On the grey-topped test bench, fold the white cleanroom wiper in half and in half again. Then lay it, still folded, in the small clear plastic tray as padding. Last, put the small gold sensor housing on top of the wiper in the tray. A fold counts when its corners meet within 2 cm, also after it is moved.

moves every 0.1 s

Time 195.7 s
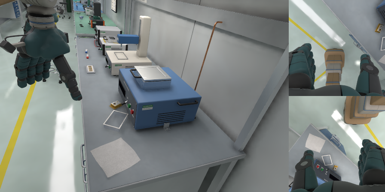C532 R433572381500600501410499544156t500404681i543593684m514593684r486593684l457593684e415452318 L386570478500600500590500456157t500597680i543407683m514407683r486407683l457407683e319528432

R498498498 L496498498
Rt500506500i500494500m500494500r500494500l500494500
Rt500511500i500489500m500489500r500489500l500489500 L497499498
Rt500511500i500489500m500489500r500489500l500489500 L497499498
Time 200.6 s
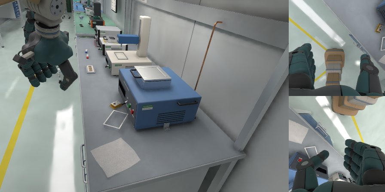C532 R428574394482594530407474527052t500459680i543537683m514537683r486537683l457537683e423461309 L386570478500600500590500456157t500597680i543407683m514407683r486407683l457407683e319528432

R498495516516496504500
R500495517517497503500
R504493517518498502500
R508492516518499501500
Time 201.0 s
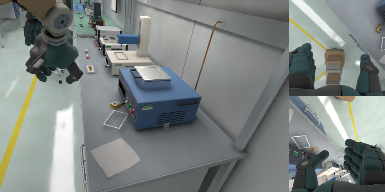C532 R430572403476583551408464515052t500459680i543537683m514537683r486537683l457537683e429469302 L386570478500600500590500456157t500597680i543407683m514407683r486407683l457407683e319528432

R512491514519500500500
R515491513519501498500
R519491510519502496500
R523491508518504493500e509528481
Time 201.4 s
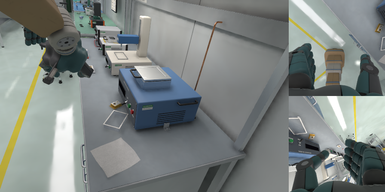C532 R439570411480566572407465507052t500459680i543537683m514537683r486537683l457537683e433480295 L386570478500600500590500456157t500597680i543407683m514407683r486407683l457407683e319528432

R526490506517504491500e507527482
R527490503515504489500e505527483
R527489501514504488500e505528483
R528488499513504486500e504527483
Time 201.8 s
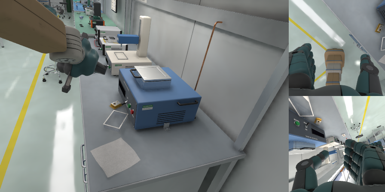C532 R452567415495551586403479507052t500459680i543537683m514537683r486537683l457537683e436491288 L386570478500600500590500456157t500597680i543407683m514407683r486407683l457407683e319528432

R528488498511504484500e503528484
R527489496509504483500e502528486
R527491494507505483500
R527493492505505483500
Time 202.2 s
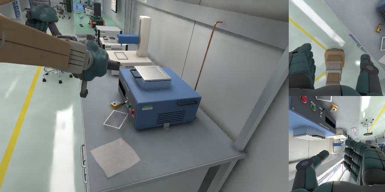C532 R466565415512540591401502512052t500459680i543537683m514537683r486537683l457537683e437503282 L386570478500600500590500456157t500597680i543407683m514407683r486407683l457407683e319528432

R525496490503505483500
R524500489502506483500
R522503487500506484500e498532491
R521507486498506485500e498534491
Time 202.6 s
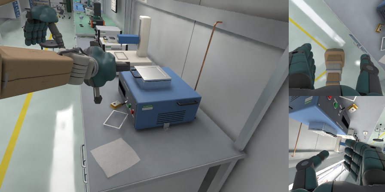C532 R478567413527534590405525520052t500459680i543537683m514537683r486537683l457537683e437515278 L386570478500600500590500456157t500597680i543407683m514407683r486407683l457407683e319528432

R519511484495505486500
R515516484494504487500
R511517486493503488500
R508520487492502489500
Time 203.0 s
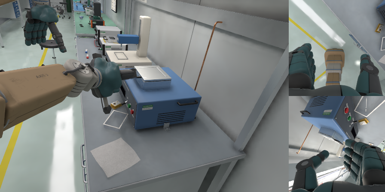C532 R486576409539536585413544521052t500459680i543537683m514537683r486537683l457537683e435528275 L386570478500600500590500456157t500597680i543407683m514407683r486407683l457407683e319528432

R505523488490501491500
R502526489489500492500
R499527491488499492500
R498528493488498493500
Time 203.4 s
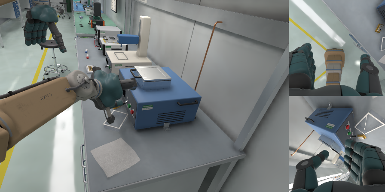C532 R488589405543545578419557512052t500459680i543537683m514537683r486537683l457537683e432541275 L386570478500600500590500456157t500597680i543407683m514407683r486407683l457407683e319528432

R497530494487497495500
R497531494485496496500
R498533493482495497500
R501533491479495499500
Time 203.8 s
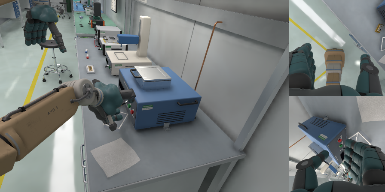C532 R488604403541560569422562492052t500459680i543537683m514537683r486537683l457537683e430554279 L386570478500600500590500456157t500597680i543407683m514407683r486407683l457407683e319528432

R502530488478495501500
R502525487479495502500
R501520485480495504500
R499515485481495505500
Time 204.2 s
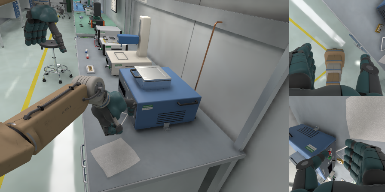C532 R489616397533580550421552468052t500459680i543537683m514537683r486537683l457537683e431560287 L386570478500600500590500456157t500597680i543407683m514407683r486407683l457407683e319528432

R497511485482495506500
R495508485483496506500
R495504485485496506500
R496500484486497506500
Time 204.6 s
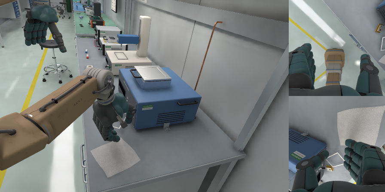C532 R487620391522592532420536451052t500459680i543537683m514537683r486537683l457537683e433561295 L386570478500600500590500456157t500597680i543407683m514407683r486407683l457407683e319528432

R495497484487497507500
R495495485488498506500
R496494486489498506500
R496493487490498506500
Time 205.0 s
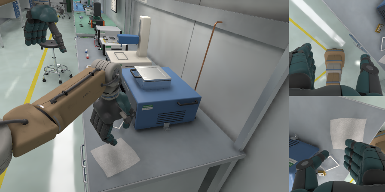C532 R485619384511598516420518443052t500459680i543537683m514537683r486537683l457537683e435560301 L386570478500600500590500456157t500597680i543407683m514407683r486407683l457407683e319528432

R495492488491499505500
R495492489493499504500
R495492490494499504500
R496492491494499504500
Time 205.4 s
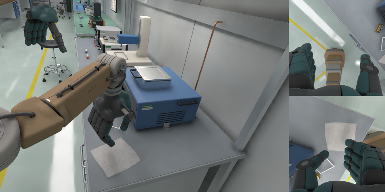C532 R483617380504600506420507440052t500459680i543537683m514537683r486537683l457537683e436559305 L386570478500600500590500456157t500597680i543407683m514407683r486407683l457407683e319528432

R496493492495499503500
R496493494496499503500
R497494495
R497496497499500501500
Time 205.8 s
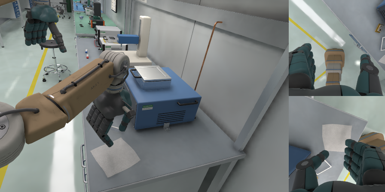C532 R482615378500600501421501439052t500459680i543537683m514537683r486537683l457537683e437558307 L386570478500600500590500456157t500597680i543407683m514407683r486407683l457407683e319528432

hold
R498497499499500500500
hold
hold
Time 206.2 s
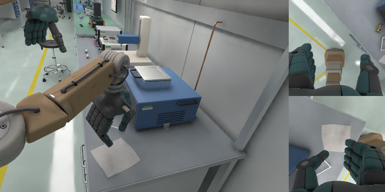C532 R482615378500600500421500439052t500459680i543537683m514537683r486537683l457537683e437559308 L386570478500600500590500456157t500597680i543407683m514407683r486407683l457407683e319528432

hold
hold
hold
R499498500
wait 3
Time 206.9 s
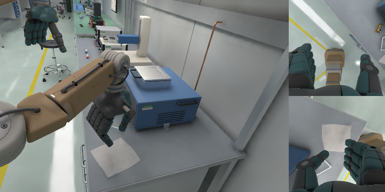C532 R482615378500600500421500439052t500459680i543537683m514537683r486537683l457537683e437559308 L386570478500600500590500456157t500597680i543407683m514407683r486407683l457407683e319528432

R500502498
R504514495502501498500
R508527492503501497500
R511534490503500496500
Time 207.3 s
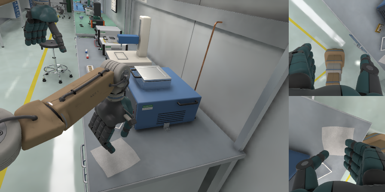C532 R485624376502600502420503440052t500459680i543537683m514537683r486537683l457537683e435561306 L386570478500600500590500456157t500597680i543407683m514407683r486407683l457407683e319528432

R510534491503500496500
R506529494
R502520497
hold
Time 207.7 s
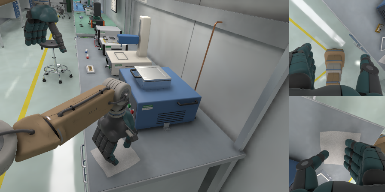C532 R488635374505600504420506440052t500459680i543537683m514537683r486537683l457537683e432566306 L386570478500600500590500456157t500597680i543407683m514407683r486407683l457407683e319528432

hold
R498498499
R498500499
R499501499
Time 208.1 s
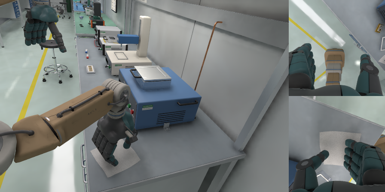C532 R488636374505600504420507440052t500459680i543537683m514537683r486537683l457537683e432567306 L386570478500600500590500456157t500597680i543407683m514407683r486407683l457407683e319528432

R499500499
R498500500
R498500500
R499500499
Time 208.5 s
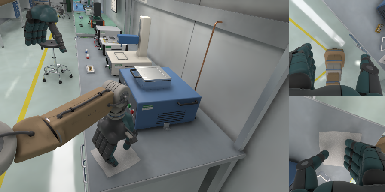C532 R488637374505600504420507440052t500459680i543537683m514537683r486537683l457537683e431568306 L386570478500600500590500456157t500597680i543407683m514407683r486407683l457407683e319528432

R499500499
R498500499
R498500499
hold
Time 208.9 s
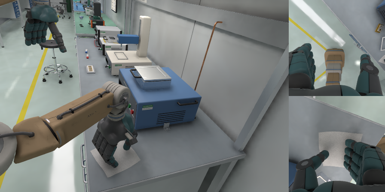C532 R488638374505600504420507440052t500459680i543537683m514537683r486537683l457537683e431568306 L386570478500600500590500456157t500597680i543407683m514407683r486407683l457407683e319528432

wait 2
R499498499
R499499499
R499500500
R498500500
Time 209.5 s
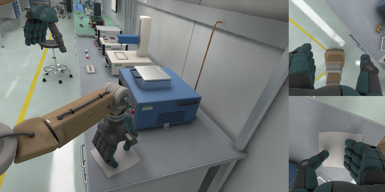C532 R488639375505600504420507440052t500459680i543537683m514537683r486537683l457537683e431568306 L386570478500600500590500456157t500597680i543407683m514407683r486407683l457407683e319528432

R498500499
R498501499
hold
hold
hold
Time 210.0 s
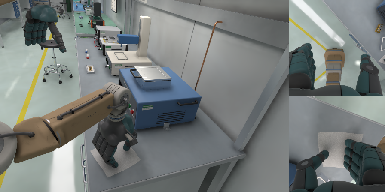C532 R488639375505600504420506440052t500459680i543537683m514537683r486537683l457537683e431568307 L386570478500600500590500456157t500597680i543407683m514407683r486407683l457407683e319528432

R493500495500504499500
R486500491500509499500
R479500490500513499500 L496498497
R474501491500515499500
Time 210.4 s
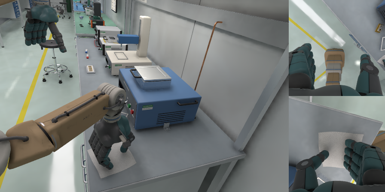C532 R483639372506600504414507449052t500459680i543537683m514537683r486537683l457537683e430569302 L386570478500600500590500456157t500597680i543407683m514407683r486407683l457407683e319528432

R474500493500514499500
R478500495500512500500r500501501l500501501
R481501496500509500500l500502501
R482501495500506500500r500502501
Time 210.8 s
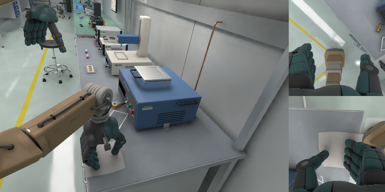C532 R474639370506600503407507465052t500459680i543536683m514536683r486536683l457536683e428570296 L386570478500600500590500456157t500597680i543407683m514407683r486407683l457407683e319528432

R487501496500504500500
R494501497
hold
Ri500501500m500501500
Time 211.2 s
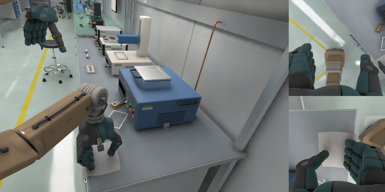C532 R472639369506600503405507468052t500459680i543537683m514537683r486537683l457537683e427570294 L386570478500600500590500456157t500597680i543407683m514407683r486407683l457407683e319528432

hold
hold
Ri500502500m500502500l500503501
Rr500503501
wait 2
R496500498
R494500497
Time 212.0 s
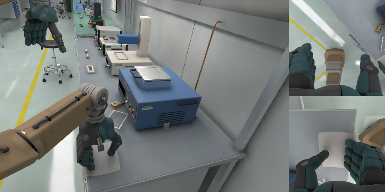C532 R471639369506600503405506468053t500459680i543538684m514538684r486538684l457538684e427570294 L386570478500600500590500456157t500597680i543407683m514407683r486407683l457407683e319528432

hold
R497500498500500499500
hold
hold
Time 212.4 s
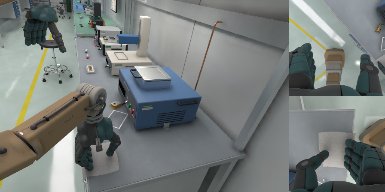C532 R470639369506600503405507468053t500459680i543538684m514538684r486538684l457538684e427570293 L386570478500600500590500456157t500597680i543407683m514407683r486407683l457407683e319528432

hold
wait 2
R495489500501500496500r500501500
R490481500503500491500i500500501m500500501l500501500
R481482497505500484500i500499500m500499500r500499500l500499500
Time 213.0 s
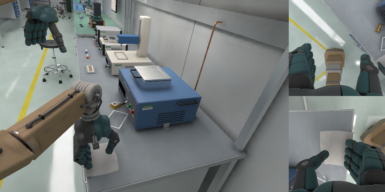C532 R469635369512599505406513468054t500459680i543538684m514538684r486538684l457538684e427568289 L386570478500600500590500456157t500597680i543407683m514407683r486407683l457407683e319528432

R474488493506500479500
R472492492507499479500
R475495493507499482500
R478497493506500484500
